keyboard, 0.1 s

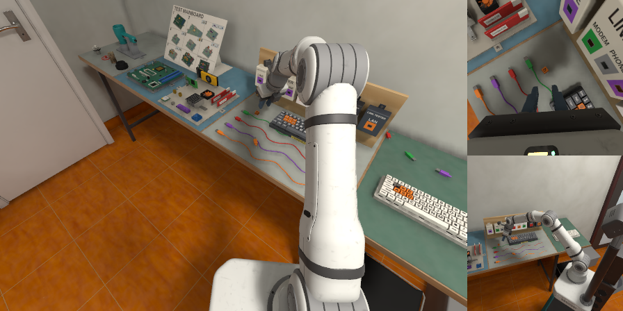R 132 545 758, -15 93 33, 91 0 42, 27. Base. Camera 635, 0 76 65, 100 0 0

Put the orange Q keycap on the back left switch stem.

> a6 f6 w11 q7
